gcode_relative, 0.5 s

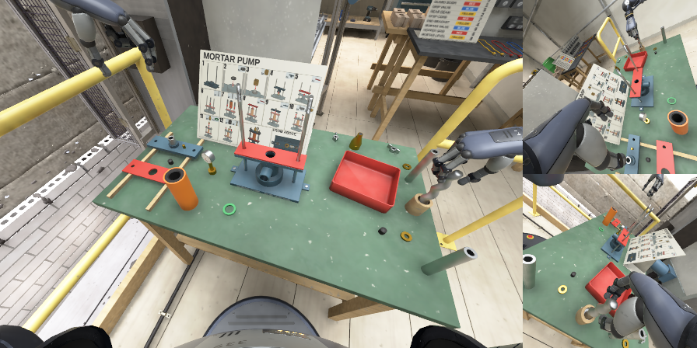R 409 -443 908, 0 0 -100, 31 95 0, 28, tips 15 25 124, 23 68 125, 6 68 125, -10 40 66, -21 39 60. L 562 279 1092, 0 0 -100, -34 94 0, 69, tips 15 -5 125, 24 -88 126, 6 -88 126, -10 -40 66, -21 -39 60. Base. Camera 127 0 1263, 64 0 -77, 0 -100 0

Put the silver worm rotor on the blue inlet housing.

T1 G91 G1 X0.0 Y0.0 Z0.0 A0.0 B0.0 C0.0 S5.2
T1 M100 (thumb) 0.2 0.4 0.2
T1 M100 (index) 0.1 -8.4 0.2
T1 M100 (middle) -1.0 -2.0 0.3
T2 G91 G1 X0.0 Y0.0 Z0.0 A0.0 B0.0 C0.0 S68.7
